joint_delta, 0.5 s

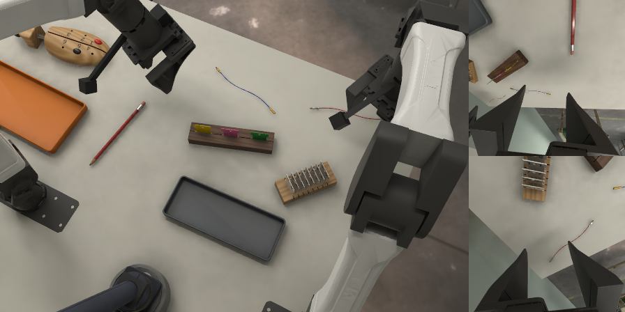R joints 6 34 68 78 89 28, 439 -234 87, 0 3 -100, 37 93 3, 75. L joints 21 6 101 57 80 -5, 355 157 112, 20 -26 -94, 48 87 -14, 75. Camera 22 -205 815, 33 21 -92, 45 -89 -4

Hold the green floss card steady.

R522537470495503626500 L583468553413483476500
